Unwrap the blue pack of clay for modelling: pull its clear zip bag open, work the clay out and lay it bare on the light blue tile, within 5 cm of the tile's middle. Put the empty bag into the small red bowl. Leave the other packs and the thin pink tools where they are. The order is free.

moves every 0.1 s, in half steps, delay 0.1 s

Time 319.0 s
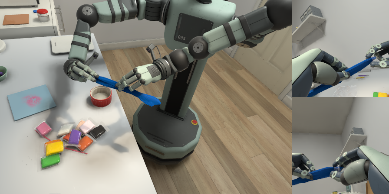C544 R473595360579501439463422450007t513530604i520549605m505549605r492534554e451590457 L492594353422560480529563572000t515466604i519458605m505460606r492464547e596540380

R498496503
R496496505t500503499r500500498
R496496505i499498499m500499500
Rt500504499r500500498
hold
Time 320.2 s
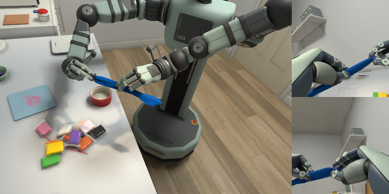C544 R470594361579501439463422450004t513531604i520548605m505548605r492535550e451590457 L492594353422560480529563572000t515466604i519458605m505460606r492464547e596540380

Rt500501500r500499502
hold
Rr500500502
R503496502
R502496504
R502496504r500500501
Rt500500499
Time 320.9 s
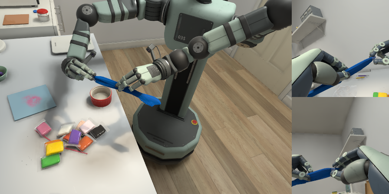C544 R470594361579501439463422450004t513531604i520547605m505548605r492534553e450590458 L492594353422560480529563572000t515466604i519458605m505460606r492464547e596540380

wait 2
Rt500502500i500499500r500500501
Rt500506499i500497499m500497499r500500499
Rt501510498i499495499m500496499r500500498
Rt501509497
Rr500500498
Rt501508497i499495498m500496498r500500498
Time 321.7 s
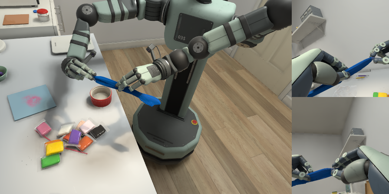C544 R470594361579501439463422450000t513533604i520545605m505547605r492534551e450590458 L492594353422560480529563572000t515466604i519458605m505460606r492464547e596540380

Rr500500498
Rr500500498
Rr500500498
Rt501510497i499495498m499495498r500500498
Rt501512496i499494498m499494498r500501498
R500498503
R499496504t501512495m500494497
Rt502513495i498494498m500493497r499501499
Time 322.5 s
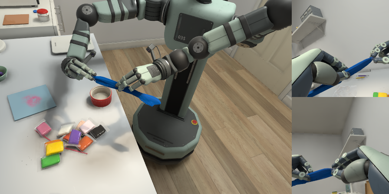C544 R470594362579501439463422450000t512534604i520544605m505546605r492535548e450590458 L492594353422560480529562572000t515466604i519458605m505460606r492464547e596540380

R500496503
R500498503
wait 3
R500496503
R499496504
R498496506
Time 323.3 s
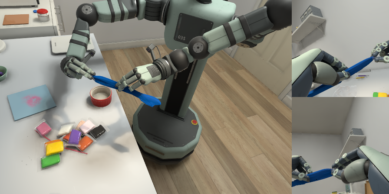C544 R469594362579501439463422450000t512534604i519544605m505546605r491536547e450590458 L492594353422560480529562572000t515466604i519458605m505460606r492464547e596540380

hold
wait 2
R499496504
R498496506
R498496506
R498496506
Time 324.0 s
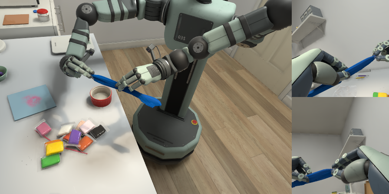C544 R468593363579501439463422450000t512534604i519544605m505546605r491536547e450589459 L492594353422560480529562572000t515466604i519458605m505460605r492464547e596540380

hold
R500498503
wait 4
R500496503
R499496504
R498496506
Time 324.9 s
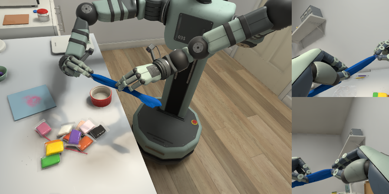C544 R468593364579501439463422450000t512534604i519544605m505546605r491536547e450589460 L492594353422560480529562572000t515466604i519458605m505460605r492464547e596540380

R498496506
hold
hold
R500498503
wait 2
R499496504
R498496506
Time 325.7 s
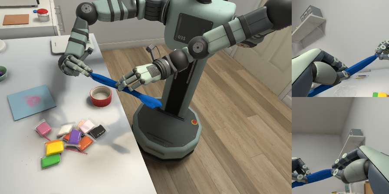C544 R467593364579501439463422450000t512534604i519544605m505546605r491536547e450589460 L492594353422560480529562572000t515466604i519457605m505460605r492464547e596540380

R495496506
R495496506
hold
hold
R500496503
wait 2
R495496506
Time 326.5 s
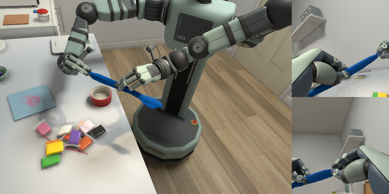C544 R466593365580501439463422450000t512534604i519544605m505545605r491536547e449589461 L492594353422560480529562572000t515465604i519457605m505461605r492464547e596540380

R493494510
R494494508
R498496506
hold
R500498503
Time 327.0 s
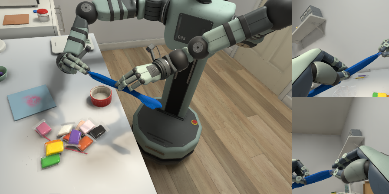C544 R465593366579501439463422450000t512534604i519544605m505544605r491536547e449589462 L492594353422560480530562572000t515465604i519457605m505460605r492464547e596540380

hold
R499496504
R494494508
R493494510
Ri499493497
hold
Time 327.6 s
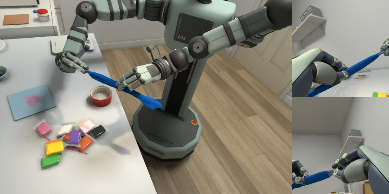C544 R464592367579501439463422450000t512534604i519544605m505544605r491536547e449589462 L492594353422560480530562572000t515465604i519457605m505461605r492464547e596540380

hold
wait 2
R496496505
R493496507
R494496508
hold
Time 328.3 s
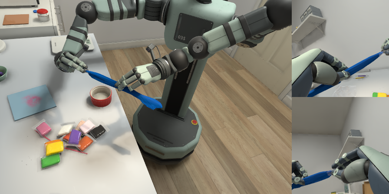C544 R463592367580501439463422449000t512534604i520544605m505544605r491536547e449589463 L492594353422559480530562572000t515465604i519457605m505461605r492464547e596540380

hold
hold
R495496506
R491494509
hold
hold
